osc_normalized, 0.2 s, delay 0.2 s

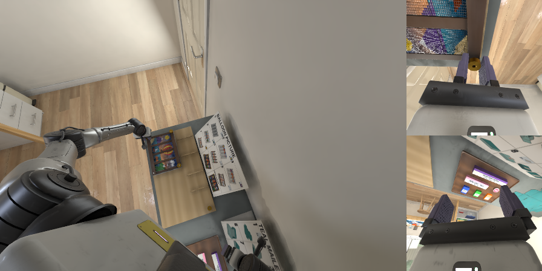R 75 -210 1077, -20 7 -98, -7 -100 -6, 94. L 285 534 876, 0 0 -100, -67 74 0, 24. Base. Camera 207 31 1796, 30 20 -93, 56 -83 0

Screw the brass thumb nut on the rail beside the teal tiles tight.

[0.000, 0.000, 0.000, 0.000, 0.000, 0.000, -1.00, -0.002, 0.001, -0.001, 0.000, 0.000, -0.005, 0.17, 0.000, 0.000, 0.000]
